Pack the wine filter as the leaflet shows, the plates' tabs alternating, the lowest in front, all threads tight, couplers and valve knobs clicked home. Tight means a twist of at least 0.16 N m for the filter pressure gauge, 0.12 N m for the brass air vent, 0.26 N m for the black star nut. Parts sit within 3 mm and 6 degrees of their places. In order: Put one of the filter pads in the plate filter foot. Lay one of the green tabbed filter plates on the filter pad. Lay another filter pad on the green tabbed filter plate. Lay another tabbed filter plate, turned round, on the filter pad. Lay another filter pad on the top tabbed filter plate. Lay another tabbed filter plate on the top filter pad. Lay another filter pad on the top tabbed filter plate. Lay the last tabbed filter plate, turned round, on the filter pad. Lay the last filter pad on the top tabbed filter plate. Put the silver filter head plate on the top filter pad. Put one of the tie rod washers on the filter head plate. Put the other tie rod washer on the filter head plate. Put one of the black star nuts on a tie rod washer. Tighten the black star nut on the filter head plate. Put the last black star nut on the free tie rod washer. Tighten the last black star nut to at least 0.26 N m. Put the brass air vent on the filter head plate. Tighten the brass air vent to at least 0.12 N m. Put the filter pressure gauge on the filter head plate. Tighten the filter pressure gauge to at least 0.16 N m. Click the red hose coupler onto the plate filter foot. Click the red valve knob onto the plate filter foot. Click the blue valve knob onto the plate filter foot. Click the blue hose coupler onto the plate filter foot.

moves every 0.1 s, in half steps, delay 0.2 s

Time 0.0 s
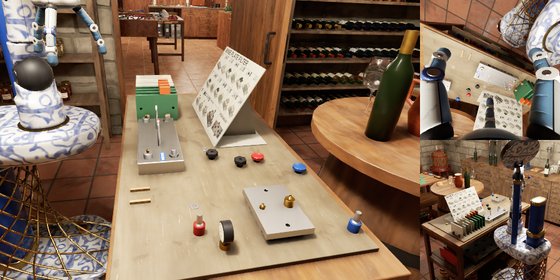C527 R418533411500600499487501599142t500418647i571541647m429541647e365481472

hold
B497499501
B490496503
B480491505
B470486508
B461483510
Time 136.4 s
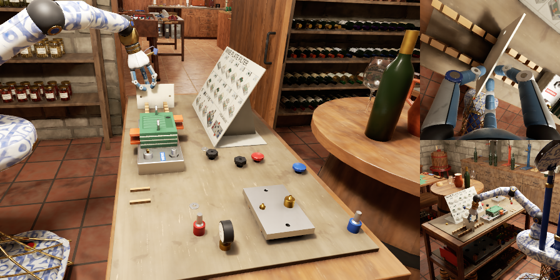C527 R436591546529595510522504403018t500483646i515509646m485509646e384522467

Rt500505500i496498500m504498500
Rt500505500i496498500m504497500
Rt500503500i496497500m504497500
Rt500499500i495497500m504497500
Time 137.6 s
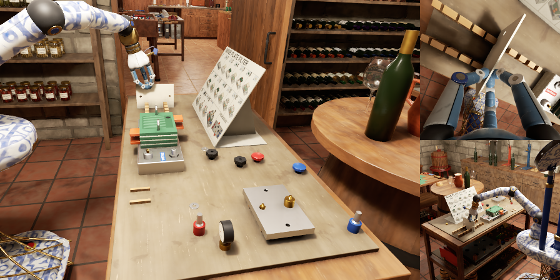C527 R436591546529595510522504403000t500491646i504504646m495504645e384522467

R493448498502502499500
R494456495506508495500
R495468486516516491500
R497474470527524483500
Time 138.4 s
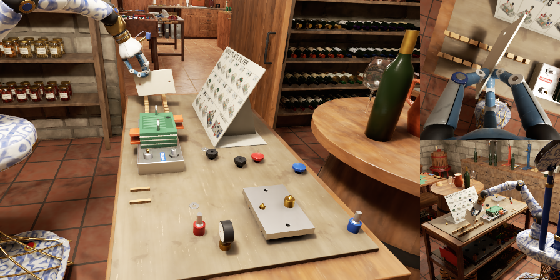C527 R435576538545586524505524403000t500491646i504504646m495504645e375507454

R505496399539532479500e397438479
R504502405534530485500e440472462
R508506397535534484500e492512412
R517504385542538476500e526548367
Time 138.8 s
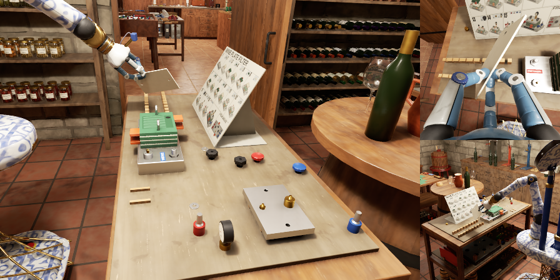C527 R437573517567566533489553416000t500491646i504504646m495504645e353491443

R521498380546540468500e538576350
R524500381548544467500
R523504383548546467500
R525510389547546466500
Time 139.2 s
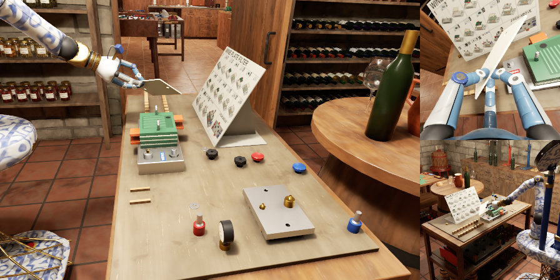C527 R440574493585544530481578440000t500491646i504504646m495504645e354498419

R523516403545546467500
R521522420545546467500
R516526441540542470500
R511526464534534475500
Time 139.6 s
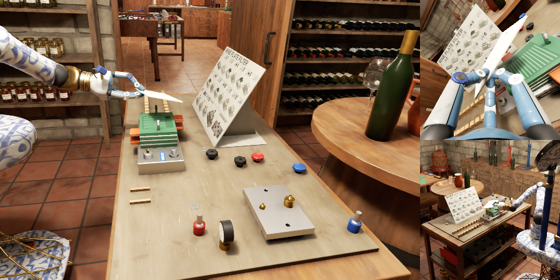C527 R445575471598517511486596475000t500491646i504504646m495504644e363519399

R505526484524526482500
R504528495513516490500
R503522498505508496500
R502512499
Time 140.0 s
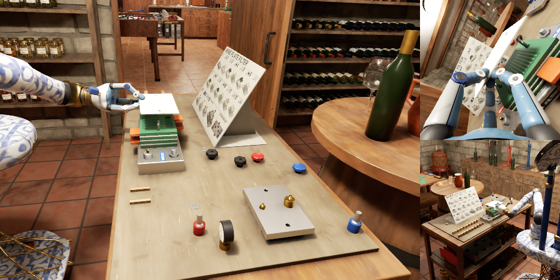C527 R447580464600501493499600499000t500491646i504504646m495504644e374539397

hold
hold
hold
R497512500495502496500
R496524501488502494500
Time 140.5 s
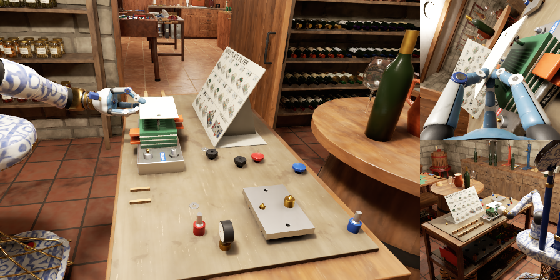C527 R447582464600501491499600500000t500491646i504504646m495504645e377543399

R497526500
R499520498
R499514498
R500512500
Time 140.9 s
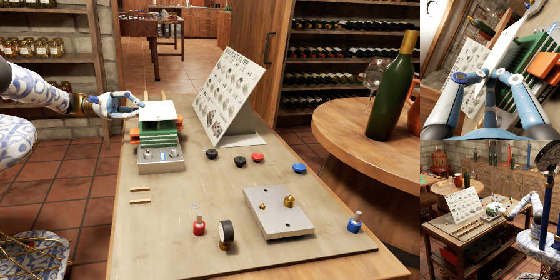C527 R447586464599497490502600495000t500491646i504504646m495504645e379545401

R500508500498500504500
R500502500499500508500
R500498500498500514500
R500496500496500518500
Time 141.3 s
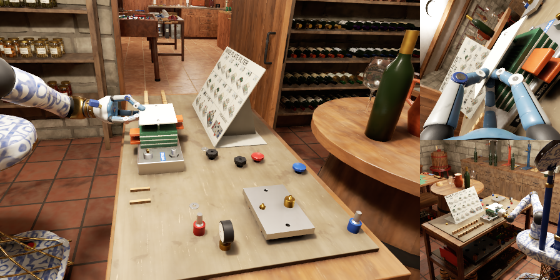C527 R447588464599498490501600494000t500491646i504504646m495504645e380546401

R498496501496500518500
R498498501496500515500
R500500500497500512500
R500498500497500510500
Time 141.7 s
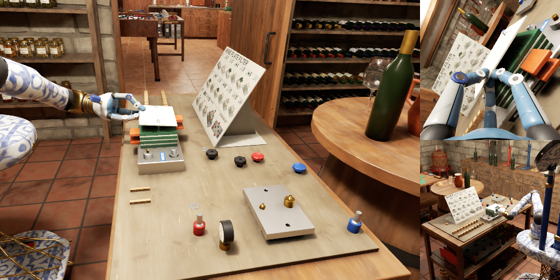C527 R446588464599509490490599492000t500491646i504504646m495504645e378542400

R500498500499498508500
R501500502499498508500
R500500500499500506500
hold
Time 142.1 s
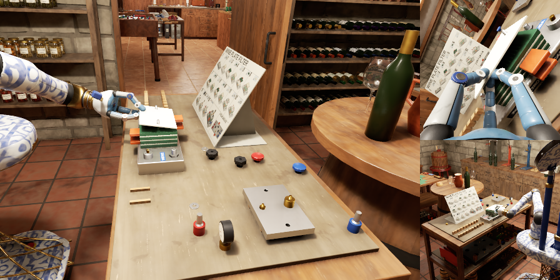C527 R446588464598516490483598490000t500491646i504504646m495504645e376539399

hold
Rt500525483i472482473m529483474
Rt500509495i489493492m511493493
Rt500499500i501500500m500500501
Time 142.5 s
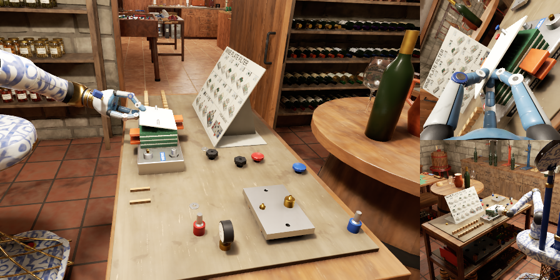C527 R446588464598519490480597490000t500491646i504504646m495504645e375538399

Rt500499500i501500500m499500500
Rt500499499i501501499m499501499
Rt500499499i501501499m498501499
Rt500497499i502501499m497501499
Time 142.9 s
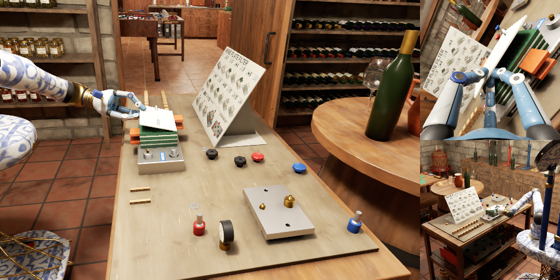C527 R446588464598519490480597490003t500488647i507505647m493505646e375538399

Rm498501500
hold
Rt500501500
R498500501
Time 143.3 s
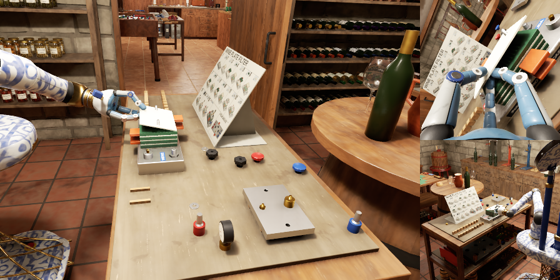C527 R446588464598519490480598490008t500485646i508506645m491506644e375538399

R487496502m499501500
R471492504
R462490503
R467488502500498500500
R494484495503488500500
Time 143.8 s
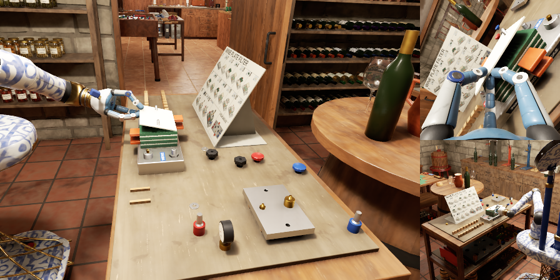C527 R444588464598519490480597490008t500486646i509507645m490506645e375538399

R524476485505476504500t500499501i504501501m498501502
R548468474506458505500
R561462468503442508500t500499501i504501501m497501502
R560458463494430509500t500499500
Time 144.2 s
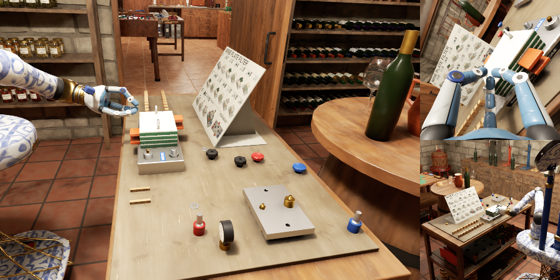C527 R442584463598520498480597490009t500486646i509507646m490507645e368534394

R551460462484424509500
R541466465473424510500
R531472467464430512500
R517476475453438514500
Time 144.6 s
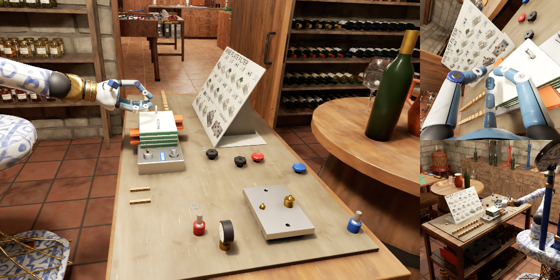C527 R454577459588527539481595477014t500485646i513507647m487508647e346528381

R506480481446444515500
R496484488440452517500e532430573
R488488494435458520500e536428585
R482492499432464523500
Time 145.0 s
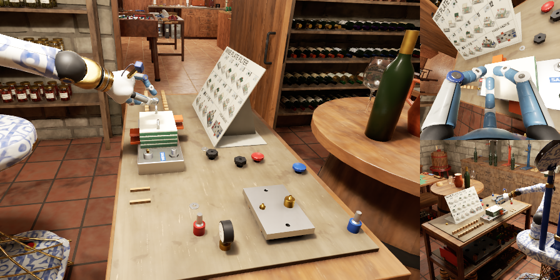C527 R457573454561551561490581442014t500485646i513508647m487508647e346519388

R476496501433468527500
R473498500434470532500
R473496500435470536500
R477494499442472536500
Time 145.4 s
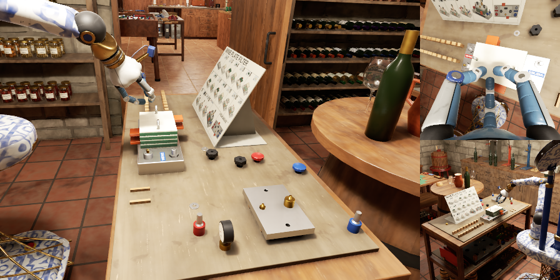C527 R453573452536583543501545411014t500485646i513508647m487508647e353505406

R482494499451474531500e558516562
R489496498466478525500e550522540
R498496497479484518500
R500498497488490511500
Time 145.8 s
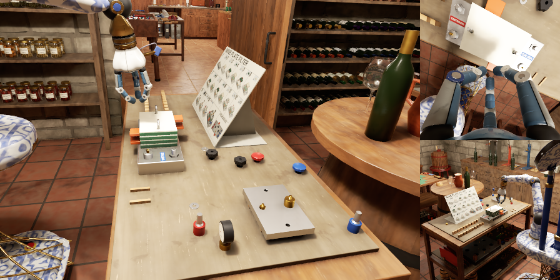C527 R447572451509599510514508401014t500485646i513508647m487508647e364504422

R500500500495496504500
hold
hold
hold
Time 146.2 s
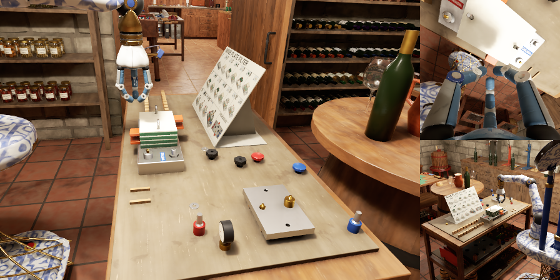C527 R446571450500600500522500402014t500485646i513508647m487508647e369507425

B503498500
B509494500
R502500499 B515489500
B521484500
B526480500
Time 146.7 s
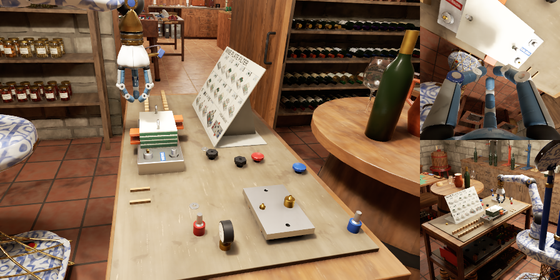C527 R448571450500600500522500402014t500485646i513508647m487508647e371506425

B532477499
B536474499
B540471500
B543468500
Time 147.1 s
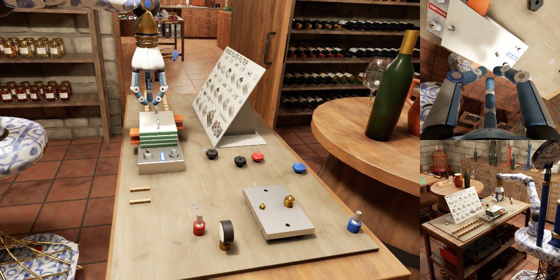C527 R460571444500600500521500402014t500485646i513508647m487508647e382506419

B545467500
B546466500
B546466499
B545467499
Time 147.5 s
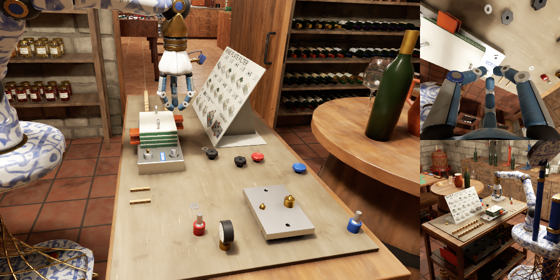C527 R480571435500600500521500402014t500485646i513508647m487508647e402506411

B543469500
B540471500
B537473500
B532476500
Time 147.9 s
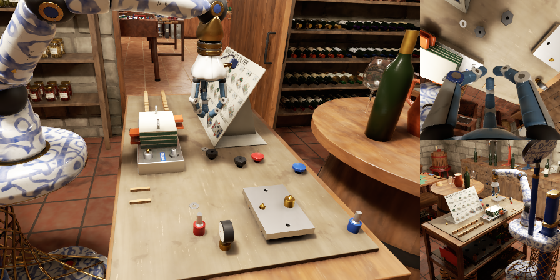C527 R501571426500600500521500402014t500485646i513508647m487508647e424506402

B527480500
B521484499
B516488499
B509493500
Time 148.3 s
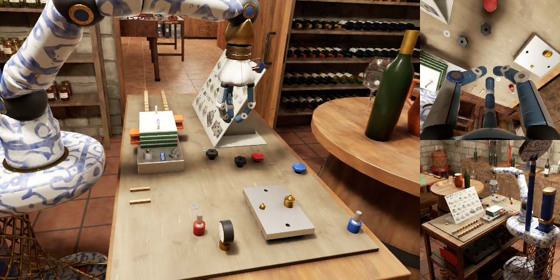C527 R517571419500600500521500402014t500485646i513508647m487508647e439506395

hold
hold
hold
hold
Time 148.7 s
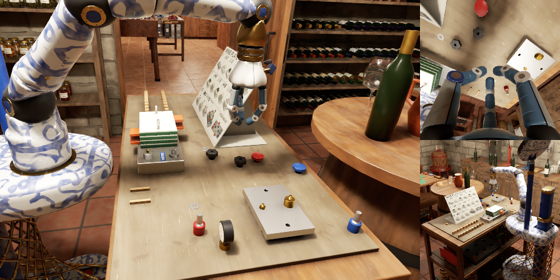C527 R522571417500600500521500402014t500485646i513508647m487508647e444506392

R507512485t500495500i504502500m496502500
R516526471497502500500t500490500i509505500m491505500
R524536458t500485500i513508500m487508500
R525538457496502498500t500483500i516509500m484509500
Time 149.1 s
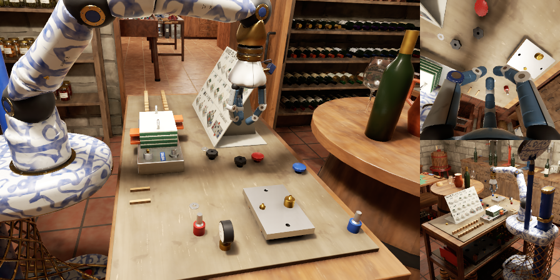C527 R522572416500600500521500402016t500484646i514508647m486508647e445507392

R524538455t500482500i517510500m483510500
R526538454t500482500i517510500m483510500
R526538454497500500500t500482500i517510500m483510500
R526536454t500482500i517510500m483509500
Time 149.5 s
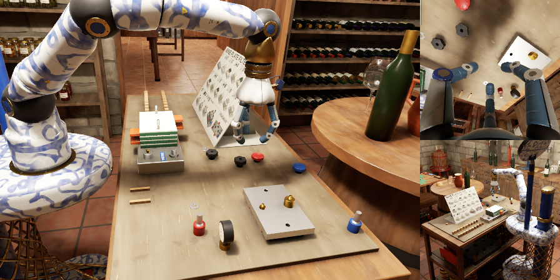C527 R527580407501600498520498402053t500464646i530517647m470517647e448511390

R526536454t500482500i516509500m484509500e519536481
R526536451502500499500t500482500i516509500m484509500
R526536451503498500500t500482500i516509500m484510500
R524534452503498500500t500483500i516509499m484510499
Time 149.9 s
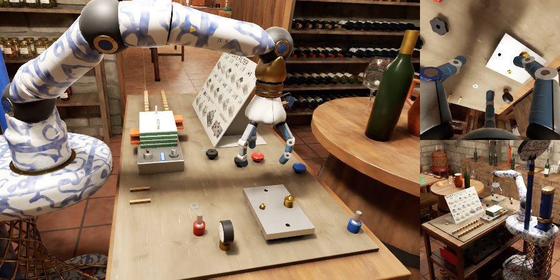C527 R533588397501600497520497402099t500442647i550529647m450528647e452518387

R526534454503498500500t500491500i512507499m488507499
R524532458503496500500t500492499
R515532474t500497500
R506530488
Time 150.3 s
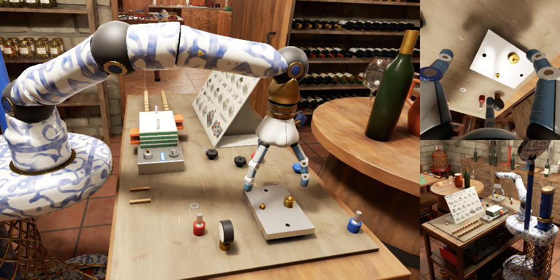C527 R538595387500600500521500402142t500421647i569540647m431540647e457528384

R500518497
R500506500
hold
hold
